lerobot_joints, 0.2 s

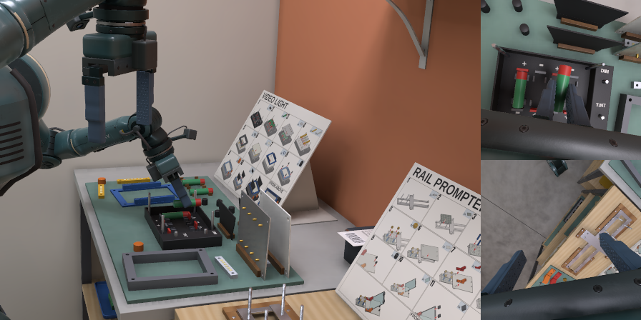R joints 143 59 -103 109 -53 112 -100, 333 -270 409, 0 0 -100, 43 90 0, 110. L joints 0 52 0 127 -135 88 39, 418 346 84, 45 0 -89, 17 -98 9, 16. Torso joints 401. Base. Camera 421 -1160 620, 8 96 -28, 100 -7 4
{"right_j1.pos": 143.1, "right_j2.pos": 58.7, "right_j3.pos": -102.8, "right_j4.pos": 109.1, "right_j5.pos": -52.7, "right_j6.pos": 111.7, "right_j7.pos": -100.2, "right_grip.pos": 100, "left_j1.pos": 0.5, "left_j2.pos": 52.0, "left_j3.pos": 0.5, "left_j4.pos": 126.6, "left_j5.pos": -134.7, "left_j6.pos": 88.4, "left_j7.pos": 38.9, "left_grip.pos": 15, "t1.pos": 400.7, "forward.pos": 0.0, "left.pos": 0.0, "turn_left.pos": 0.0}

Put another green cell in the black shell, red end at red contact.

{"right_j1.pos": 143.2, "right_j2.pos": 58.7, "right_j3.pos": -102.8, "right_j4.pos": 109.1, "right_j5.pos": -52.7, "right_j6.pos": 111.6, "right_j7.pos": -100.2, "right_grip.pos": 100, "left_j1.pos": 1.3, "left_j2.pos": 50.4, "left_j3.pos": -6.3, "left_j4.pos": 127.6, "left_j5.pos": -143.6, "left_j6.pos": 91.5, "left_j7.pos": 44.6, "left_grip.pos": 0, "t1.pos": 400.9, "forward.pos": 0.0, "left.pos": 0.0, "turn_left.pos": 0.0}
